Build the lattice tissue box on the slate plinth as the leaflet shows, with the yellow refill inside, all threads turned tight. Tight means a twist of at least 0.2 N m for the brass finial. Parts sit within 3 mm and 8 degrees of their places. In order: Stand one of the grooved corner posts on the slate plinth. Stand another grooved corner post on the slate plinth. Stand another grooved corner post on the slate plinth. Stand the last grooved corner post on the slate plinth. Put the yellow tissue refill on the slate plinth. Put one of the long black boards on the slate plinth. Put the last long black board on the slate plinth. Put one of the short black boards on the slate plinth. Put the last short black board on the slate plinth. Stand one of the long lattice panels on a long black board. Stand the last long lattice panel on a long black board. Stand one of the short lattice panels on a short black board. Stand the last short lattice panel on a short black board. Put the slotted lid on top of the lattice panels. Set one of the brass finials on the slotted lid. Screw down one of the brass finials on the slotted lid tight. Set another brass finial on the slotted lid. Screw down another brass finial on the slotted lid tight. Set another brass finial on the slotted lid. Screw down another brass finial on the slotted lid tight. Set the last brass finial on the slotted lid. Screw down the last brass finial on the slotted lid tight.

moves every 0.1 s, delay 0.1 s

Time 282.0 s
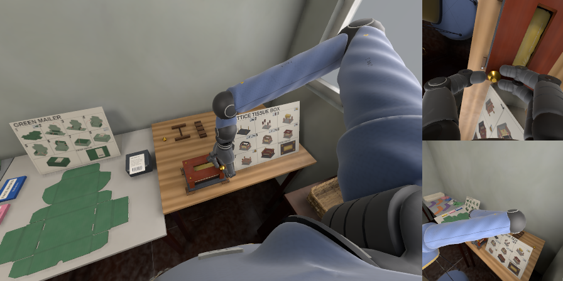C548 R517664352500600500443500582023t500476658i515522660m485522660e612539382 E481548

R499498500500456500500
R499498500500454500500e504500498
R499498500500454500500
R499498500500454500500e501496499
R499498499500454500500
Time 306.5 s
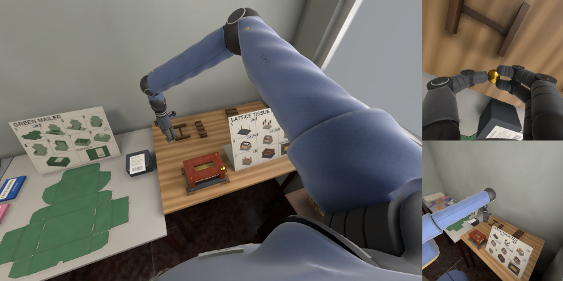C548 R440676414500600501571501430014t500480658i515517660m485517660e531532389 E481548

R540487476499464499500e534480501
R539487476499465499500e537485501
R539487475499465499500e540491501
R540487476499465499500e539489499
R540487476499465499500e543496499
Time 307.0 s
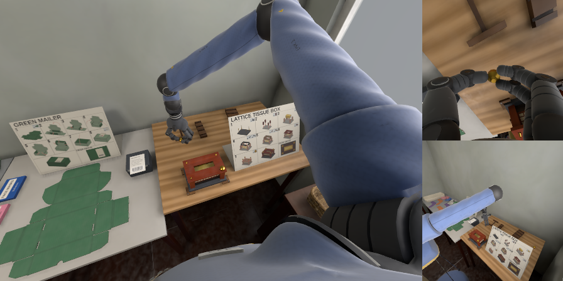C548 R462669402500600501600500490014t500480658i515517660m485517660e553523390 E481548

R539486476499465499500e541494497
R540487476499465499500e539490495
R539487475499465499500e544498495
R539487476500465500500e544498493
R540488476499465499500e545501492
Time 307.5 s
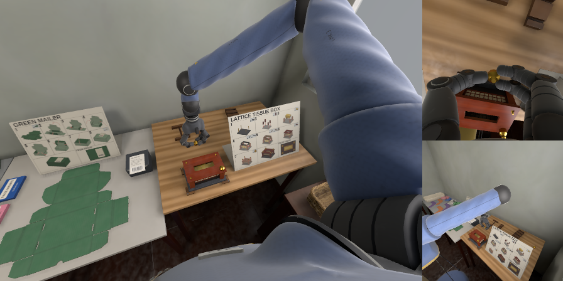C548 R484662389500600501583500555014t500480658i515517660m485517660e576518388 E481548

R539486476499465499500e547506491
R539487476499465499500e544502489
R537488477500466499500e538493487
R532494480500471499500
R526501484499477499500
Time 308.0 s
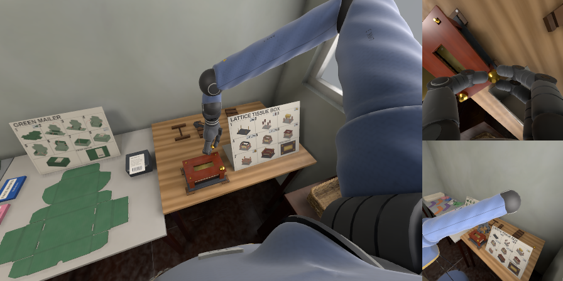C548 R506656377499600501531499595014t500480658i515517660m485517660e600517382 E481548

R515508490499486499500e519515497
R506512495499494499500e513526502
R501508498e508519502
Re504506500
hold
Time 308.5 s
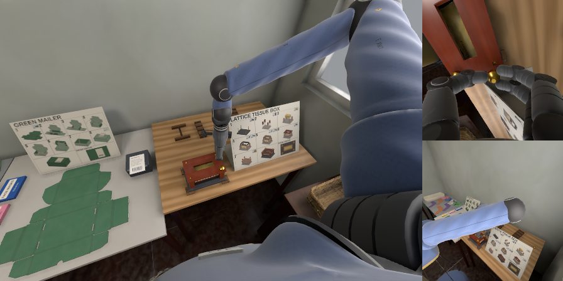C548 R514660372500600500507500600014t500480658i515517660m485517660e608523380 E481548

hold
hold
hold
hold
R495500500501500501500
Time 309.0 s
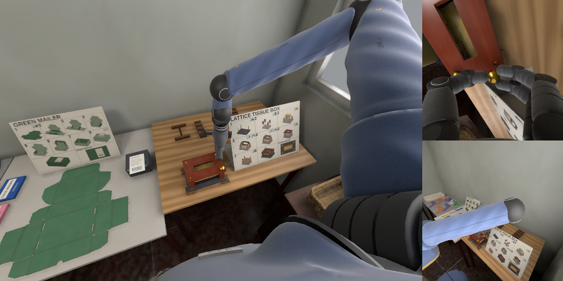C548 R514660372500600500507500600014t500480658i515517660m485517660e608523380 E481548

R490501501
R489503501500500502500
R490504500
R494504499500500501500
R497503499500500501500
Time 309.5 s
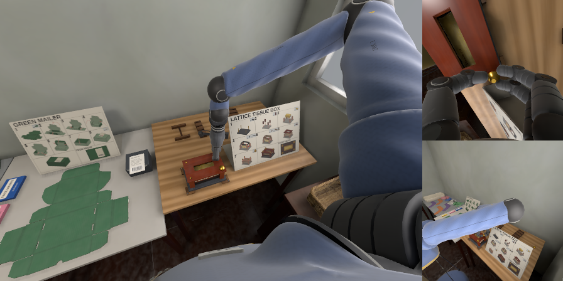C548 R510662373498600500507500600014t500480658i515517660m485517660e606525381 E481548

R499503499
R500503499
R500502499
hold
hold
R500500499500520500500
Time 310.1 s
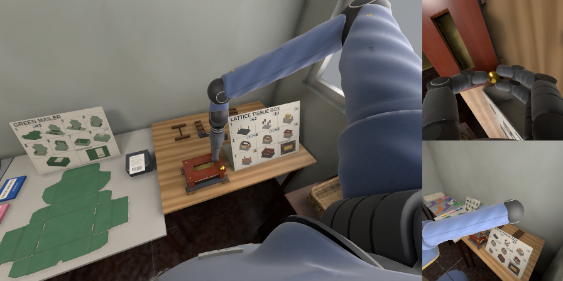C548 R509663373497600500507500600014t500480658i515516660m485516659e606526382 E481548

R499500499500539500500e504507500
R499500499500545500500
R499500500500547500500
R499500500500547500500e500506501
R499500500500546500500
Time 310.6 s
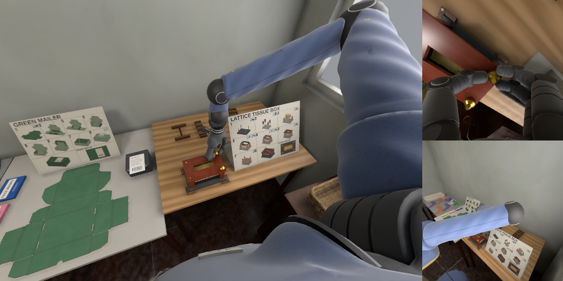C548 R509664373497600502566501575014t500480658i515516660m485516659e607529382 E481548

R499500500500546500500
R499500500500546500500e499506501
R500500500501547499500
R500499500501547499500
R500500500500546500500e501506500
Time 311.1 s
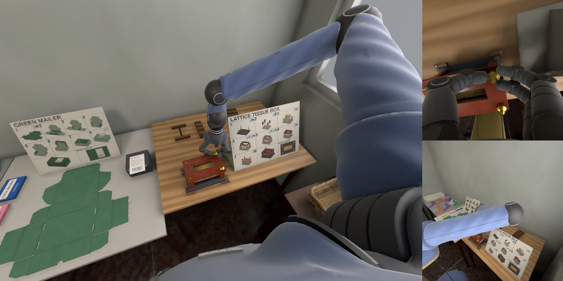C548 R509664374500600504600501497014t500480658i515516660m485516659e605532383 E481548

R500500500500546500500
R500499499500546500500
R500499499500546500500e500506501
R500499499500546500500
R500499499500547500500
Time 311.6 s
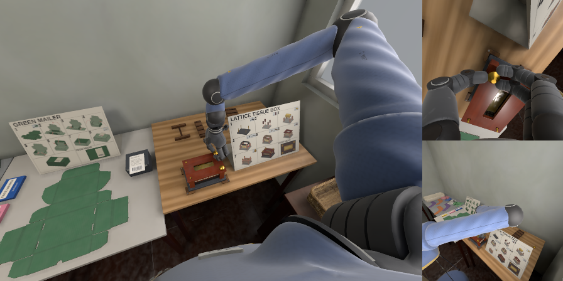C548 R509664374502600503560501420013t500480658i515516660m485516659e604534384 E481548

R500499499500548500500e504507499
R500499499500547500500
R500499499500547500500e502506499
R500499499500548500500
R499499499500548500500
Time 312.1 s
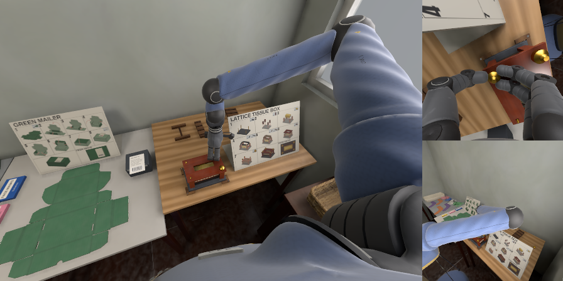C548 R510664374503600500474501404013t500480658i515516660m485516660e606537384 E481548

R500499499500547500500e505507498
R500499499500548500500
R499499499500548500500
R499499499500548500500e509509497
R499499499500548500500
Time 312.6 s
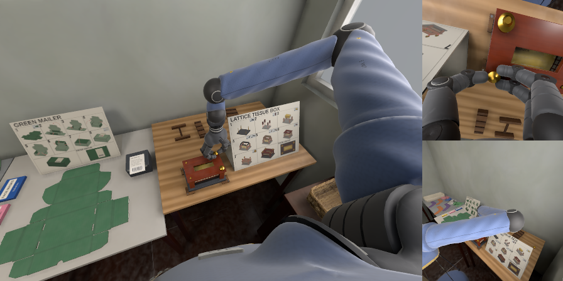C548 R510664374502600498407501463013t500481658i515516660m485516660e608542383 E481548

R499499499500547500500e510507497
R499499499500547500500
R499499499500546500500i500496498m500496498e509506497
R499499499500546501500
R499499499500546501500e508507496
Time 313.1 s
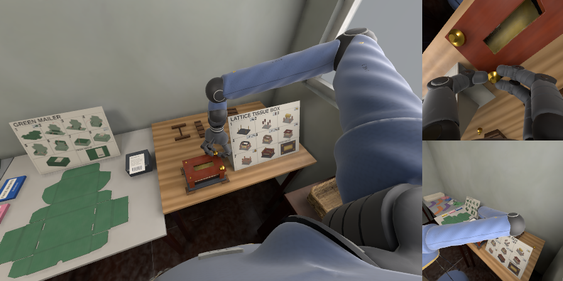C548 R510664374499600498414501550013t500480658i515516660m485516659e611544382 E481548

R499499499500542500500
R499499499500526500500
R499499500500509500500
hold
hold
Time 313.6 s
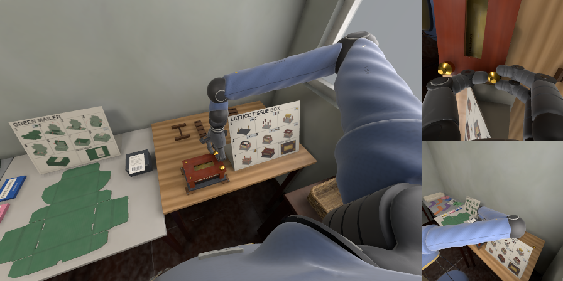C548 R510664373498600499457500590013t500480658i515516660m485515659e613546382 E481548

R500497499501500499500t500503499m500498499e496491501
R500496499502497498500t500501500i500499500m500499500e491482503
R500497499502483498500t500499500i500501500m500501500e494483502
R501497499501469499500t500498500i500502500m500502500e498489500
R501496500500462500500t500497499i500503499m500504499
